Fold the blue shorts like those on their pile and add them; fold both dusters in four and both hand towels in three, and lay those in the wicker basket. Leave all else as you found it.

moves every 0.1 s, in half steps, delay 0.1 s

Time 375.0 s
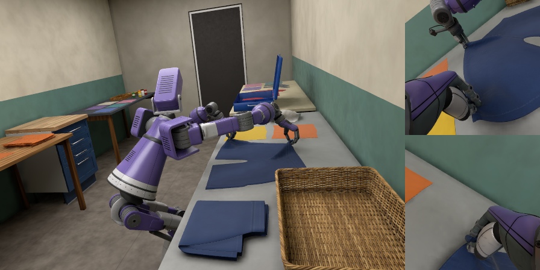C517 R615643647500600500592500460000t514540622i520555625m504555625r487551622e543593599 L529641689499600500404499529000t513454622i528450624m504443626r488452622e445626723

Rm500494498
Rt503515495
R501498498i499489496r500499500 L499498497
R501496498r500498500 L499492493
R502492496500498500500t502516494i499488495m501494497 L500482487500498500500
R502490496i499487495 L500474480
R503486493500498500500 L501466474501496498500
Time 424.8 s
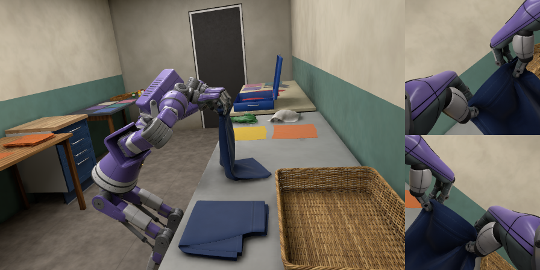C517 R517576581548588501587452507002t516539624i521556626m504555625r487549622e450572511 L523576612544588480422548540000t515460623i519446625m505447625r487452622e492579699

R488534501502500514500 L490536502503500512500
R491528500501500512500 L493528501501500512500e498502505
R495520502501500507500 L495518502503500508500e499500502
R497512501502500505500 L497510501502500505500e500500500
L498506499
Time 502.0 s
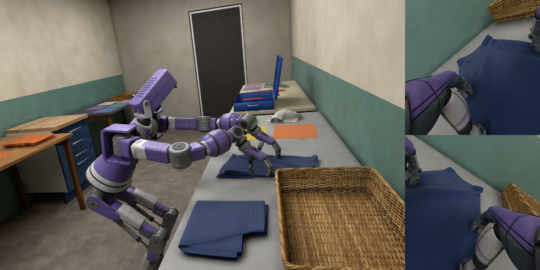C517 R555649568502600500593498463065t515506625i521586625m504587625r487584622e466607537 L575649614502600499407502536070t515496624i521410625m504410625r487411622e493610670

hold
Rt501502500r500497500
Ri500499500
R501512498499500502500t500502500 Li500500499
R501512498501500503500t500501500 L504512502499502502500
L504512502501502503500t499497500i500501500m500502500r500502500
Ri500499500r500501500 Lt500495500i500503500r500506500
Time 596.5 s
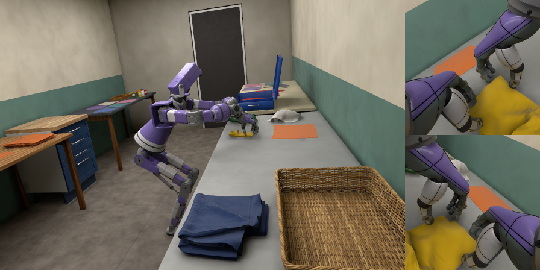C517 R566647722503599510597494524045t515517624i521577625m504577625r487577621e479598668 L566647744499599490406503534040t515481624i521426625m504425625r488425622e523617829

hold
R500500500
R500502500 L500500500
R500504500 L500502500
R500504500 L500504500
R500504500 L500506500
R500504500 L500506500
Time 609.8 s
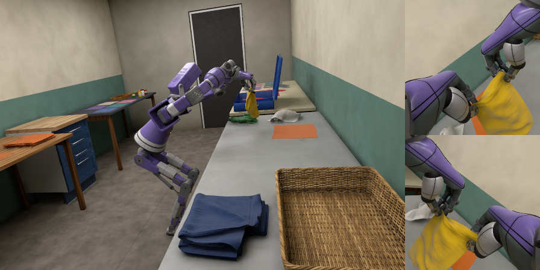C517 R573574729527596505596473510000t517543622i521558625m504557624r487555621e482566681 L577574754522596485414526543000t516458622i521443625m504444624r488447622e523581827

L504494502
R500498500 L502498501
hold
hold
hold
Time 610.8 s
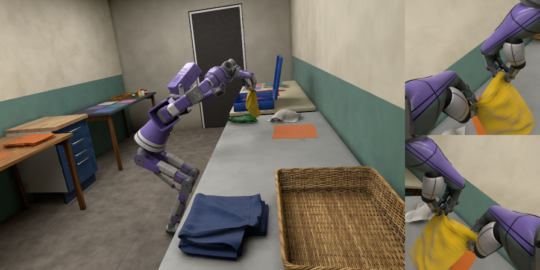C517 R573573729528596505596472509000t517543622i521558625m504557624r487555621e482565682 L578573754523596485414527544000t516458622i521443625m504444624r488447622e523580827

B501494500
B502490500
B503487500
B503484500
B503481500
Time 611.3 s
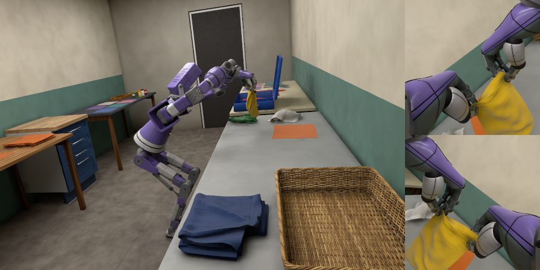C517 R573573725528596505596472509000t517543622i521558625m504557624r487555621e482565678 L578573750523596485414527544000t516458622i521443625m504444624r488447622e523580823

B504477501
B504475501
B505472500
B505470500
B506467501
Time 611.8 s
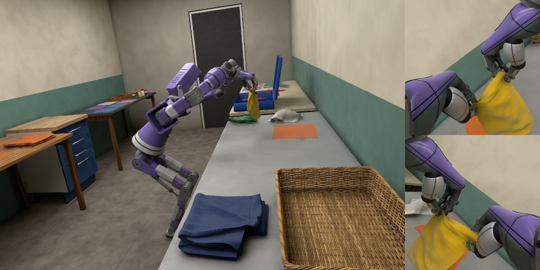C517 R573573712528596505596472509000t517543622i521558625m504557624r487555621e482565666 L578573737523596485414527544000t516458622i521443625m504444624r488447622e522580811

B506466501
B506465500
B507463500
B507461500
B507460501
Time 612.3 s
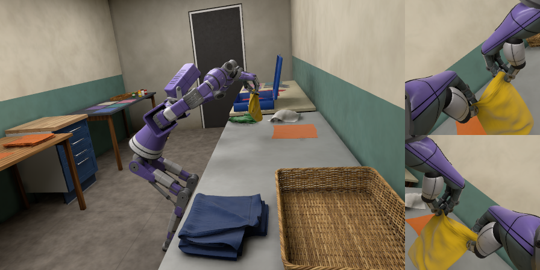C517 R572573691528596505596472509000t517543622i521558625m504557624r487555621e481565643 L577573716523596485414527543000t516458622i521443625m504444624r488447622e522580788

B507460501
B507460501
B507460500
R500500500 B507460500
B507460500
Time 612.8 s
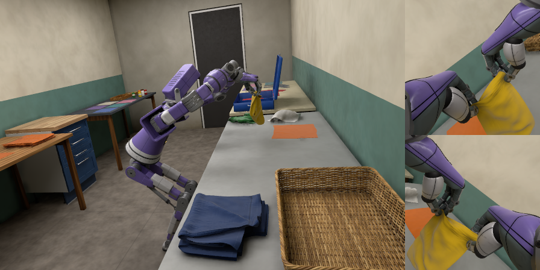C517 R571573669527596505596472510000t517543622i521558625m504557624r487555621e481565622 L576573695523596485414527543000t516458622i521443625m504444624r488447622e521580767

B507462501
B507462501
B506464501
B506465500
B506467500
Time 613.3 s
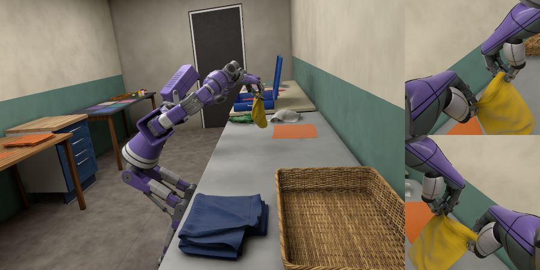C517 R571573652527596505596472510000t517543622i521558625m504557624r487555621e480565606 L576573677523596485414527543000t516458622i521443625m504444624r488447622e520580751

B506469500
B505472501
B504475501
B504478500
B503480500
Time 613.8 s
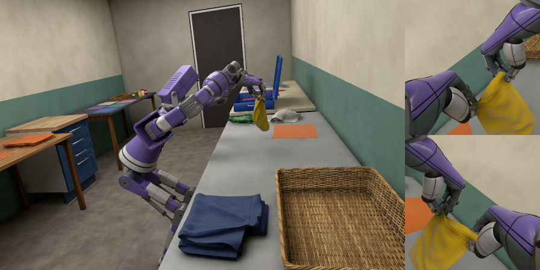C517 R570573637527596505596472510000t517543622i521558625m504557624r487555621e480565590 L575573662523596485414527543000t516458622i521443625m504444624r488447622e520580735

B503483500
B502486500
B502490500
B501493500
hold
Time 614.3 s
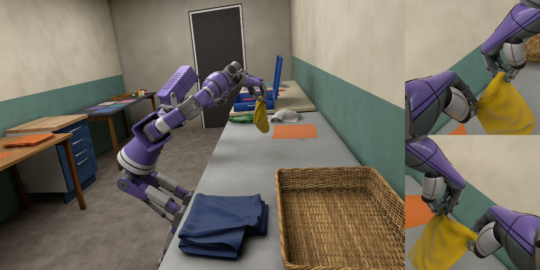C517 R570573629527596505596472510000t517543622i521558625m504557624r487555621e480565581 L575573654523596485414527543000t516458622i521443625m504444624r488447622e519580726

hold
hold
hold
hold
hold
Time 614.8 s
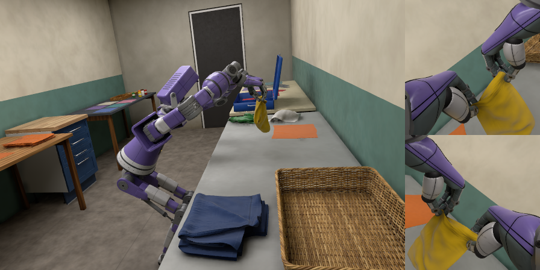C517 R570573629527596505596472510000t517543622i521558625m504557624r487555621e480565581 L575573654523596485414527543000t516458622i521443625m504444624r488447622e519580726

hold
hold
hold
hold
hold
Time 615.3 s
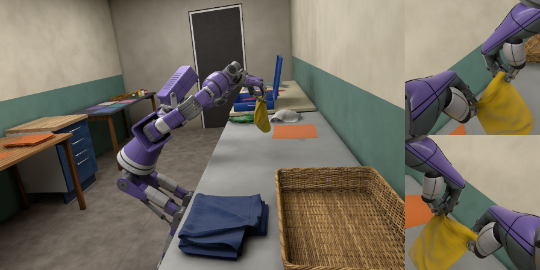C517 R570573629527596505596472510000t517543622i521558625m504557624r487555621e480565581 L575573654523596485414527543000t516458622i521443625m504444624r488447622e519580726

hold
hold
hold
hold
hold
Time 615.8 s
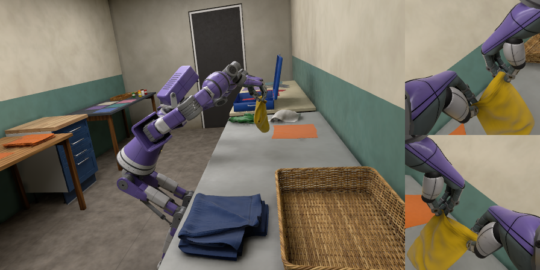C517 R570573629527596505596472510000t517543622i521558625m504557624r487555621e480565581 L575573654523596485414527543000t516458622i521443625m504444624r488447622e519580726

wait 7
Lt500495499i500506498r500499500
Lt500503500i500501499m500498500r500495500
Lt499509502i500497500m500496501r500492500
Lt499510502i500496500m500495501r500493500
hold
Li500497500m500498500r500497500
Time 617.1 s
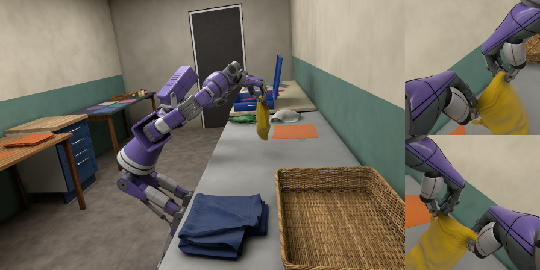C517 R570573629527596505596472510000t517543622i521558625m504558624r487555621e480565581 L575573654523596485414527543011t515466624i521440625m504440625r488440622e519580726

Lt500504500i500496500m500496500r500496500
Lm500497500
hold
Lt501502500i500498500m500498500r500498500
Lt501504500i500497500m500496500r500496500
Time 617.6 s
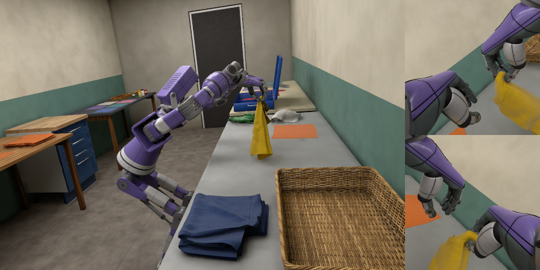C517 R570573629527596505596472510000t517543622i521558625m504558624r487555621e480565581 L575573654523596485414527543020t514470624i521436625m504436625r488435622e519580726

Lm500497500
hold
Lt500502500i500498500m500498500r500498500
Lt500503500i500496500m500496500r500497500
hold
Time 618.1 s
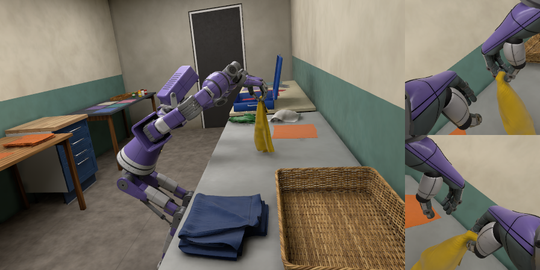C517 R570573629527596505596472510000t517543622i521558625m504558624r487555621e480565581 L575573654523596485414527543027t515474624i521433625m504432625r488431622e519580726

hold
Lt500502500i500498500m500498500r500498500
Lt500504500i500497500m500497500r500496500
hold
Li500498500
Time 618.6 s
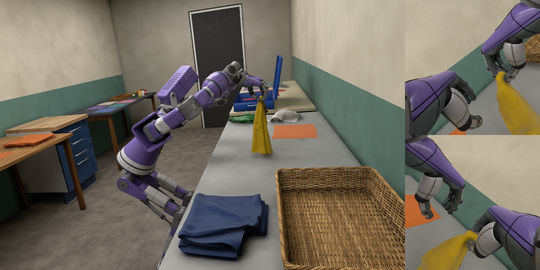C517 R570573629527596505596472510000t517543622i521558625m504558624r487555621e480565581 L575573654523596485414527543035t515478624i521428625m504428625r488427622e519580726

hold
hold
Lt500501500i500499500m500499500
L501496503
L501490507t500502500i500498500m500498500r500498500
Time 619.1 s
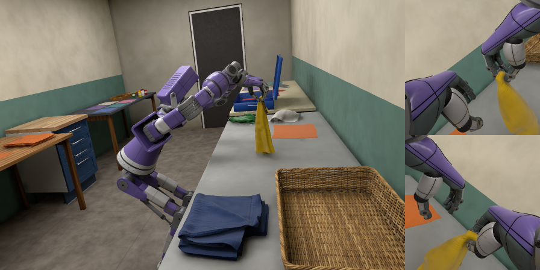C517 R570573629527596505596472510000t517543622i521558625m504558624r487555621e480565581 L575573654523596485414527543040t515480624i521426625m504426625r488425622e519580726

L502482514t500502500
L504474520t500502500i500498500m500498500r500498500
L505470527t500504500i500497500m500497500r500497500
L507472534
L507482538500494500500
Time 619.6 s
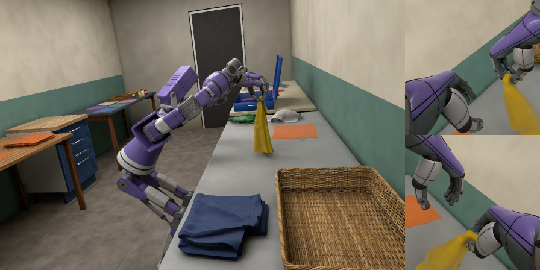C517 R570573629527596505596472510000t517543622i521558625m504558624r487555621e480565581 L576568658523596485414527543045t515483624i521423625m504423625r488423622e518577727

L504494539500488500500
L500500539500484500500
L496502542499482502500
L491504544499480502500
L486506544499482502500
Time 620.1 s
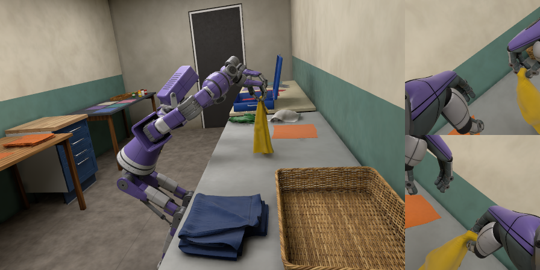C517 R570573629527596505596472510000t517543622i521558625m504558624r487555621e480565581 L576566668524596487410527533049t515486624i521421625m504421625r488421622e517577732

L481510546502482501500
L478514547502482501500
L474518547499482502500e488506545
L470520550499482502500e487508547
L466524550501484503500
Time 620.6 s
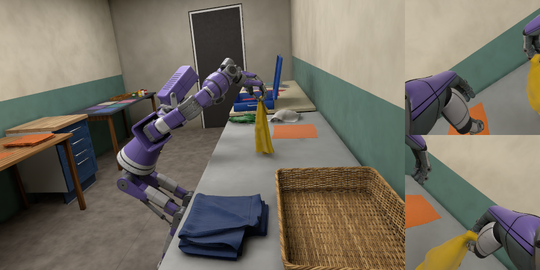C517 R570573629528596505596472510000t517543622i521558625m504558624r487555621e480565581 L571569681525596491405527518049t515486624i521421625m504421625r488421622e515579742

L465530548499484502500
L469534543499486502500
L474528537502488501500e484512539
L480520524501492503500e485496528
L487512514501494503500e487496523
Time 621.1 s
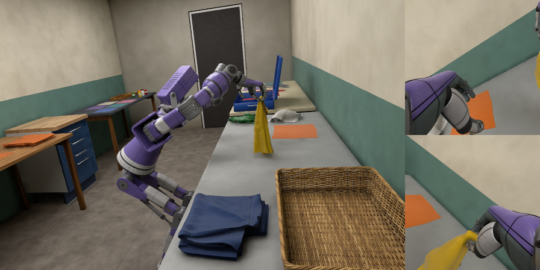C517 R570573629527596505596472510000t517543622i521558625m504558624r487555621e480565581 L563576693526596494404526505049t515486624i521421625m504421625r488421622e512584754

L495506506e494494508
hold
hold
hold
hold
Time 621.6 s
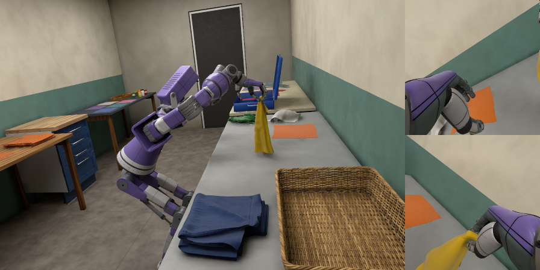C517 R570573629528596505596472510000t517543622i521558625m504558624r487555621e480565581 L561578695525597495403525502049t515486624i521421625m504421625r488421622e510583756

hold
hold
hold
hold
hold
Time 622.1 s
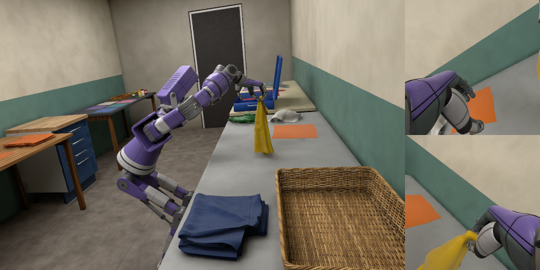C517 R570573629527596505596472510000t517543622i521558625m504558624r487555621e480565581 L561578695525597495403525502049t515486624i521421625m504421625r488421622e510583756

hold
hold
hold
hold
Re514520502
Re523540502
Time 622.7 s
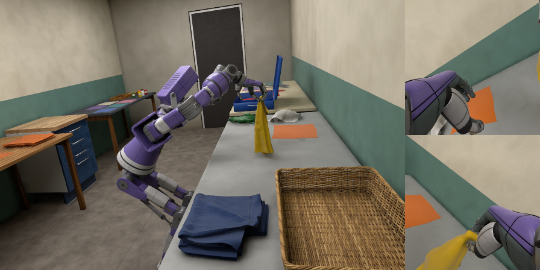C517 R570573629528596505596472510000t517543622i521558625m504558624r487555621e480565581 L561578695525597495403525502049t515486624i521421625m504421625r488421622e510583756

Re528546506 L500500500
Re526540510
Re524538511
Re523540513
R501502498e522540514
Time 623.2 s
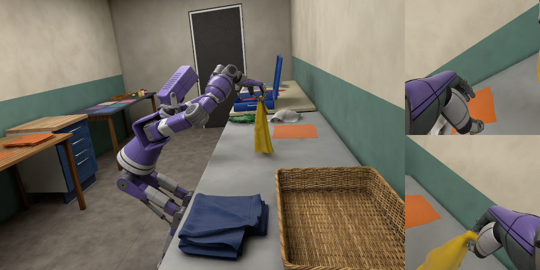C517 R570573629528596505595472510000t517543622i521558625m504558624r487555621e487578583 L561578695525597495403525502049t515486624i521421625m504421625r488421622e510583756

R500502496500502500500 L498502499
R495506491502504501500 L497504497500502500500
R492506483504504502500 L494506495501504503500
R489510475506506505500 L491508491503506503500
R486514469508510506500 L490512489502508505500
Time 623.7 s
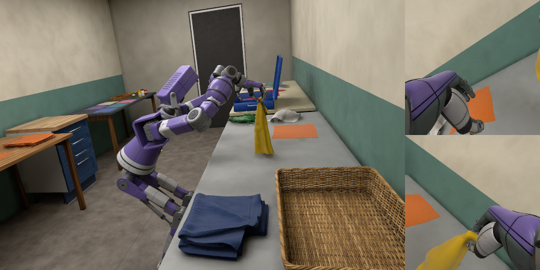C517 R569574626527596507596473507000t517543622i521558625m504558624r487555621e488581583 L560579694524597495403524504049t515486624i521421625m504421625r488421622e510583756

R483516466509512504500 L488514488502510505500
R483518461509512504500 L488514488504510506500
R483520461511512505500 L488516488504510506500
R484522462510512507500 L489516486503510508500
R484522464510512507500 L488516488503510508500
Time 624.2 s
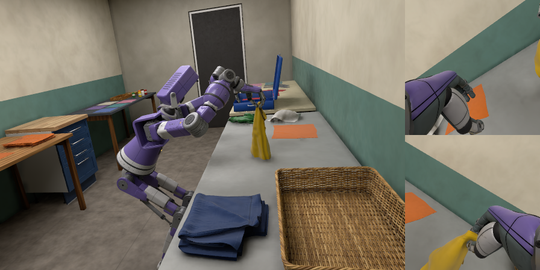C517 R565579617523596513597477495000t516543622i521558625m504558624r487555621e484585576 L557583691519598496403519513049t515486624i521421625m504421625r488421622e511584756

R484522464508512506500 L489514486504510506500
R482524463509510504500 L489514486502508505500
R483524466507504503500 L489512486502506505500e502498496
R483526466505502502500 L491512487502502505500e497490501
R485526467505500502500 L491512487502500505500e499488497
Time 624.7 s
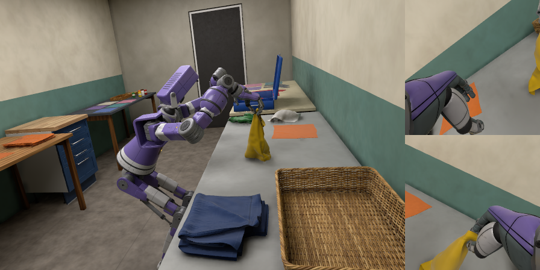C517 R560585608521596518597482485000t516543622i521558625m504558624r487555621e479590569 L554586687513599497403513520049t515486624i521421625m504421625r488421622e512585755

R485530467505498502500 L491514487e499490497
R485528467505498502500 L491512485500500504500
R484530468505500502500 L492512488500500504500
R484530468505500502500 L493512486501500507500
R486530469505498502500 L493512486e500490496
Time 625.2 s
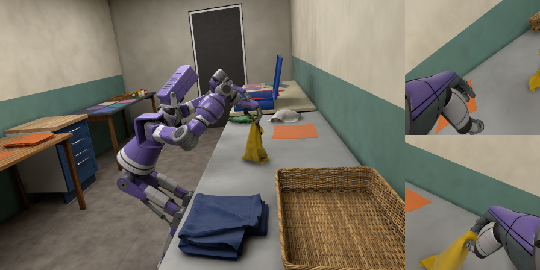C517 R556593599519596523598485485000t516543622i521558625m504558624r487555621e471596562 L551590684509600498402509520049t515486624i521421625m504421625r488421622e512583754

R484532468505498502500 L491512485502500505500e498488499
R484532468505500502500 L491510487500500504500e500492496
R486532469506500501500 L492512488500500504500e502494492
R486534469505500502500 L493512486500500504500
R485532471505498502500 L491510485502500505500
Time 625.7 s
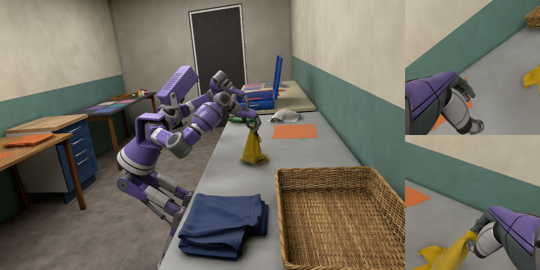C517 R552601591517594528598487485000t516543622i521558625m504558624r487555621e464602557 L549593680504600499402504520049t515486624i521421625m504421625r488421622e512581752

R486532469 L491510485502500505500
R486532469504500500500 L493512486
R484532468506500501500 L491512485501500503500
R483532470 L490512484
R486532469504500500500 L490512484
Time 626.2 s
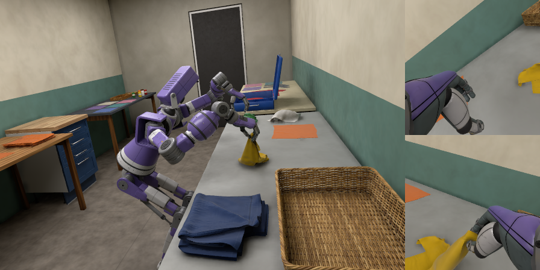C517 R548610583516593533598489485000t516543622i521558625m504558624r487555621e455606553 L547596676501600500402501520049t515486624i521421625m504421625r488421622e513581749

R485532471 L490512484
R484534468503500499500 L490512484e499490497
R485532471503500499500 L490510484e497484497
R485532471503500499500 L489508486e498490499
R485534471504500500500 L490512484e502496490
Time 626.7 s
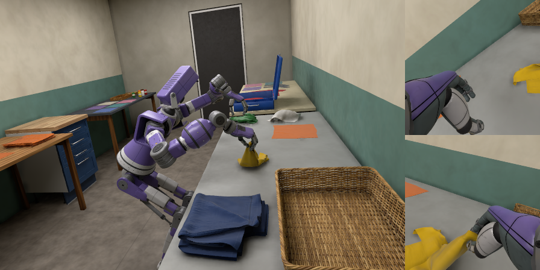C517 R544618576516592535598488485000t516543622i521558625m504558624r487555621e446608550 L544599672501600500402501520049t515486624i521421625m504421625r488421622e514580747

R486532469 L490510484
R485532471503500499500 L490510484
R486534474504500500500 L490510484
R487534472 L490510484
R487534472503500499500 L490508484
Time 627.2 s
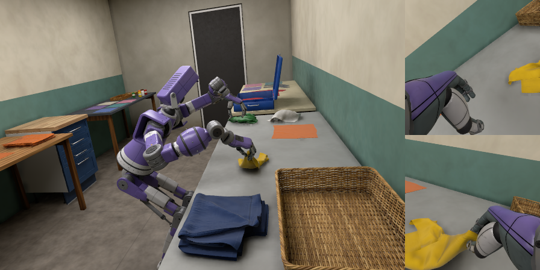C517 R540627568516591538598489485000t516543622i521558625m504558624r487555621e438610548 L541602668501600500402501520049t515486624i521421625m504421625r488421622e515580744

R487534472503500499500 L491508487
R487536472502500501500 L491508487
R487536472501500503500 L491508487
R487534474501498503500 L491508487
R487534474 L490508489
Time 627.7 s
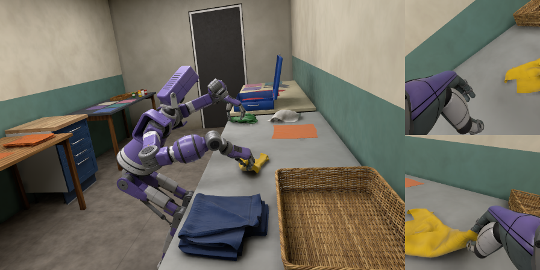C517 R537636561516590540598489485000t516543622i521558625m504558624r487555621e432610547 L539604664501600500402501520049t515486624i521421625m504421625r488421622e516580741

R488532477501500503500 L490508489
R491526481e497516503 L492506490
R495520487499498502500e501534507 L494504493
R498514495e509556513 L497502497
R496510494499500502500e512562517 L499502497
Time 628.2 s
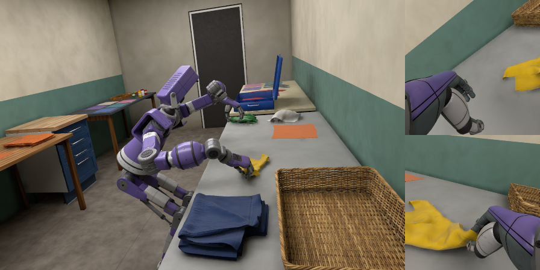C517 R534643556514590540599491486000t516543622i521558625m504558624r487555621e431617548 L537605662501600500402501520049t515486624i521421625m504421625r488421622e517580739

R494508493e508542512 L498500499
hold
hold
hold
hold
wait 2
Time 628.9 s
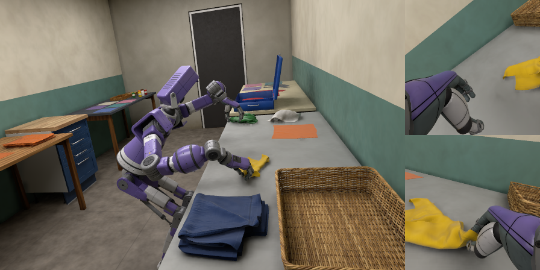C517 R534644555513591540599492486000t516543622i521558625m504558624r487555621e432622550 L536605662501600500402501520049t515486624i521421625m504421625r488421622e517580739

Rt500506498
Rt500504499i500495499m500499500r500501500
Rt499497501i500498500m500501501r500503500
Rt499488502i500505500m500506501r500509500
Rt499487502i500506501m500506501r500509500
Ri500507501
Ri500503500
Rm500501500
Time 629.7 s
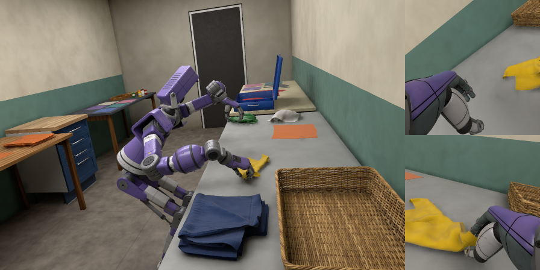C517 R534644555514591540599492486019t515530624i521564626m504564625r487564621e432622550 L536605662501600500402501520049t515486624i521421625m504421625r488421622e517580739

hold
Rt500496500i500503500m500504500r500504500
hold
Rt500497500r500503500
hold
Rt500497500i500504500m500503500r500503500
Rm500503500
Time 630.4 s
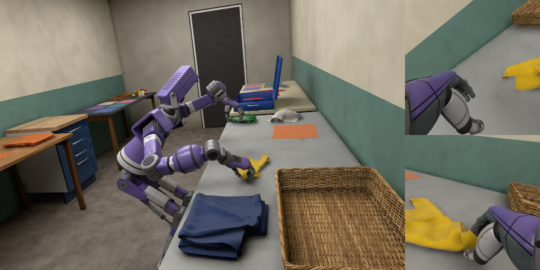C517 R534644555514591540599492486026t515526624i521567625m504568625r487568621e432622550 L536605662501600500402501520049t515486624i521421625m504421625r488421622e517580739

Rt500497500
Rt500499500
Rt500496500i500504500m500504500r500504500
hold
hold
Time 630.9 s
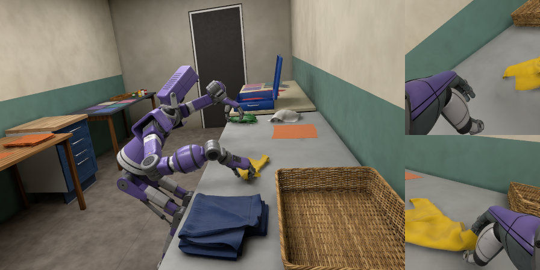C517 R534644555514591540599492486036t515522624i521573625m504573626r487573621e432622550 L536605662501600500402501520049t515486624i521421625m504421625r488421622e517580739

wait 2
Rt500499500
R501498498
R499496497m500501500r500501500
R498492495t500498500i500502500m500502500r500502500
R498492495
hold
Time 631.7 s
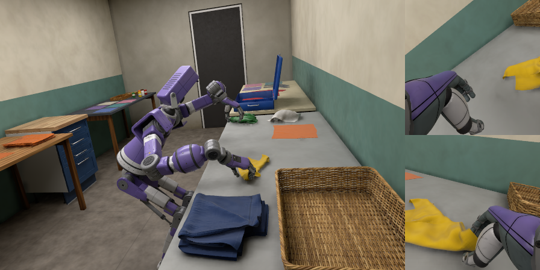C517 R534643554514591540599492486042t515518624i521576625m504576626r487576621e432622550 L536605662501600500402501520049t515486624i521421625m504421625r488421622e517580739

hold
R501496498497502501500t500499500m500501500r500501500
R502488496495504502500t500497500i500503500m500503500r500503500
R502476492489504504500
R502468490483506508500
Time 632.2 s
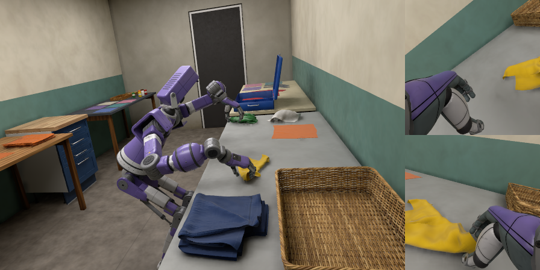C517 R534642553514591538598492485045t515517624i521577625m504577626r487578621e433621550 L536605662501600500402501520049t515486624i521421625m504421625r488421622e517580739

R503456493476508509500
R505446498472510509500t500498500i500501500m500501500r500501500
R504440506473510510500
R502438514478510510500i500502500m500502500r500502500
R501438527482508511500
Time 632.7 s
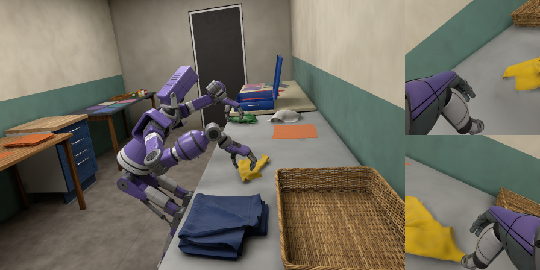C517 R534628552508598516597496478051t514514624i521580625m504580626r487580621e441615549 L536605662501600500402501520049t515486624i521421625m504421625r488421622e517580739

R502438538482508510500t501499500r500502500
R502444543485508509500
R501456540488506508500
R499470530491504505500t500499500
R500482520494502504500
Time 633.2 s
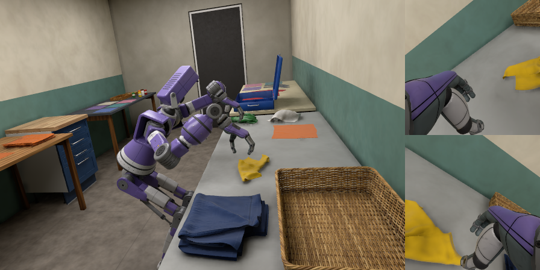C517 R534615560501600503596500472053t515513624i521581625m504581626r487582621e450611551 L536605662501600500402501520049t515486624i521421625m504421625r488421622e517580739

R500492509
hold
hold
hold
R504500500 L502502492500502500500
R511502501500498500500t500502500i500499500m500499500r500499500 L503504479500506500500t500499500
